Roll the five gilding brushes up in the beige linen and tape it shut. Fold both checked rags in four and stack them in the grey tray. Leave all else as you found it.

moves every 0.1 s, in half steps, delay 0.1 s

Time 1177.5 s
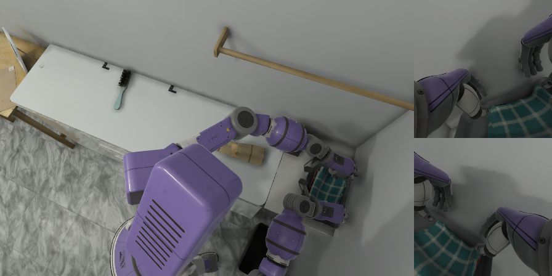C568 R598765277536593505590467471023t515528624i521566626m504566625r488566622e523734214 L611765307530592474411537528024t515473624i521434626m504434625r487434622e510700341

R480464499496494490500e503502481 L481464505497494492500
R474460501496492489500e504502477 L475460506497494492500
R482472501 L480472503
hold
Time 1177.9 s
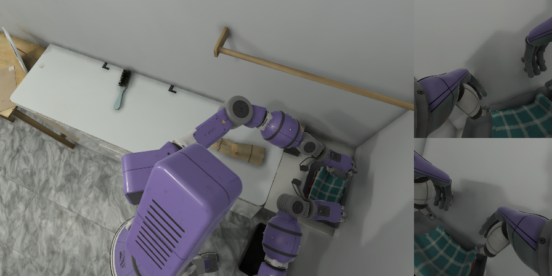C568 R593758277542591505588460476023t515528624i521566626m504566625r488566622e523734210 L607758308536590474412542524024t515473624i521434626m504434625r487434622e506693348

R500500500500500500500
hold
R500500500
R498498500t500497500i500502500m500502500r500503500 L498496500500498500500t500502500i500498500m500498500r500497500
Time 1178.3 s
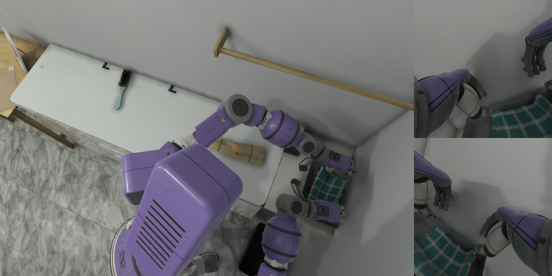C568 R593758277542591504588460476023t515528624i521566626m504566625r488566622e523735210 L607758308535590474412541524024t515473624i521434626m504434625r487434622e506693348

R488482500499496496500t500492500i500508500m500508500r500508500 L486480502499496496500t500508500i500492500m500492500r500492500
R473464497499492492500t500487500i500513500m500513500r500512500 L470462505499494492500t500513500i500487500m500487500r500488500
R466458492496492490500t500484500i500517500m500517500r500513500 L461458507497492492500t500517500i500484500m500484500r500487500
R463460488497490492500t500482500i500517500m500517500r500515500 L457460508497490494500t500518500i500483500m500483500r500485500
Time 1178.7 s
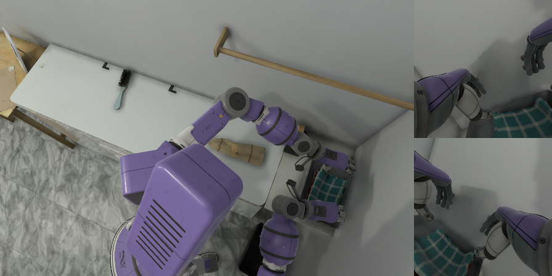C568 R590753276546589506588456480043t515518624i521576626m504576625r488576622e523735208 L603753309540588475413545521043t515482624i521424626m504424625r487424622e504688351

R465464484499490494500t500482500i500517500m500517500r500518500 L455464508499490496500t500518500i500483500m500482500r500482500
R464466482499490494500t500482500i500517500m500517500r500516500 L456466506499490496500t500517500i500483500m500482500r500481500
R462466480499490494500t500484499i500515499m500516500r500518500e500500465 L454466506499490494500t500516498i500485498m500484499r500485500
R462468480499492496500t500490498i500509498e502498467 L452468506499492494500m500490500r500491500e458484528
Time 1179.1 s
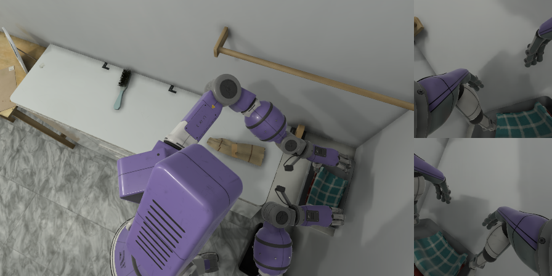C568 R581743272550586509586451488094t515492624i521602625m504601626r487600622e522737199 L592743310546586478414550512094t515507624i521398625m504398625r487399622e496676359

R464470480499492496500 L452470506499492496500r500494499e452494529
R464472480499492496500 L452472504499492496500i500496499e452500527
R464472480499490496500 L452472504499492496500e451500525
R464474480497490496500 L450474505499490496500e449504523
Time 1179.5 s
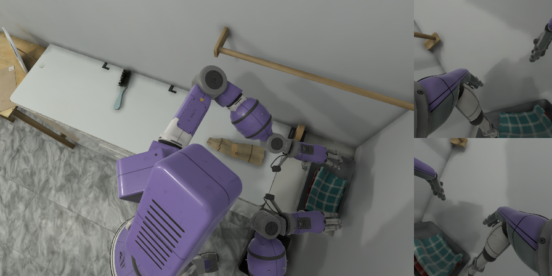C568 R572737268552584512585448494096t515488623i521602625m504606626r487606622e521737192 L581737312551584480415553506096t515512623i521396625m504394626r487394621e485675365

R464474482499490496500 L450472505499490496500e449506521
R464474482500490498500 L448474505500490498500
R464478482500490498500 L448478505500490500500
R466476481500490498500 L450476505500490498500
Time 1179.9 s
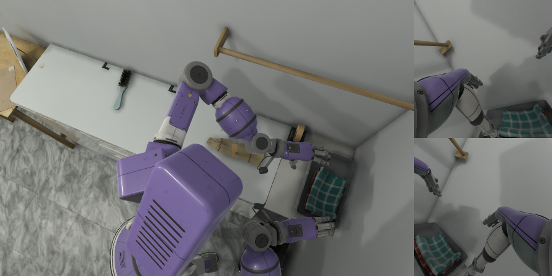C568 R565732264553583515584446500096t515488623i521602625m504606626r487606622e521737188 L571732313554583484416554500096t515512623i521395625m504394626r487393621e476676368

R466480480500488498500 L446480503500488498500e449514513
R467482483500488498500 L448482503500488498500e453514510
R473486486500492500500 L458488503500492498500
R482490489500494500500 L470490503500494498500
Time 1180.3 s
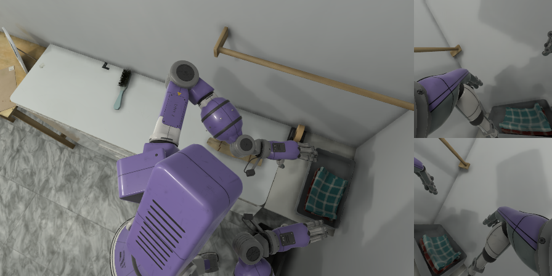C568 R558727260553582520583445507096t515488623i521602625m504606626r487606622e520736182 L560727314556582489417556492096t515512623i521395625m504394626r487393621e466678371

R491496495 L486496500
hold
hold
hold
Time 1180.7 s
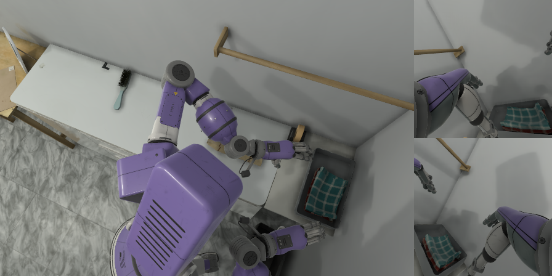C568 R556726259553582521583445509096t515488623i521602625m504606626r487606622e519736181 L557726314557582490418556491096t515512623i521395625m504394626r487393621e462678371

hold
hold
hold
hold
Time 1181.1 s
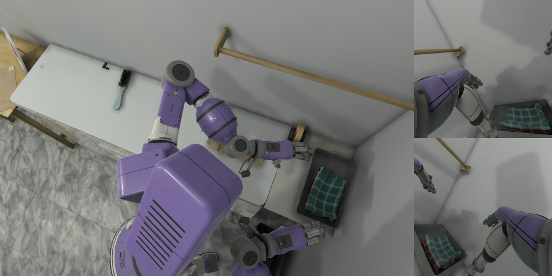C568 R556726259553582521583445509096t515488623i521602625m504606626r487606622e519736181 L557726314557582490418556491096t515512623i521395625m504394626r487393621e462678371

hold
hold
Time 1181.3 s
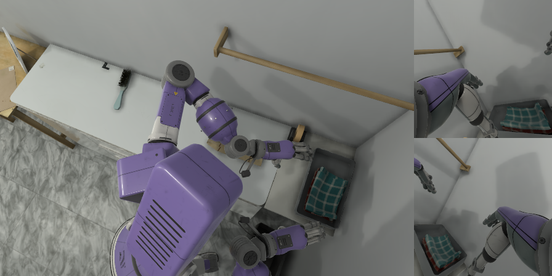C568 R556726259553582521583445509096t515488623i521602625m504606626r487606622e519736181 L557726314557582490418556491096t515512623i521395625m504394626r487393621e462678371

hold
hold
hold
hold
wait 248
done
